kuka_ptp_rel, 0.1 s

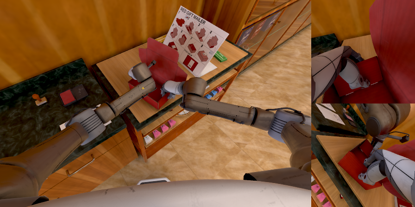R joints 30 44 -60 108 24 -41 20, 602 -121 61, 24 1 -97, 61 78 16, 3, tips 17 42 134, 26 61 136, 5 60 134, -12 60 131. L joints 44 6 -50 60 -4 -70 111, 769 20 53, 27 -27 -92, -71 -70 0, 43, tips 13 -14 134, 25 -73 135, 6 -75 136, -11 -73 131. Torso joints 914. Base. Head -6 56. Camera 123 -8 713, 55 -5 -83, -10 -100 0

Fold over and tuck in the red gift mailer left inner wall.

R: GRIP(0.0)
L: PTP_REL {A1 0.05, A2 -0.01, A3 -0.01, A4 -0.44, A5 0.03, A6 0.40, A7 0.03}
L: GRIP(40.8)
L: SET_index({index_x 0.0, index_y 1.3, index_z 0.0})
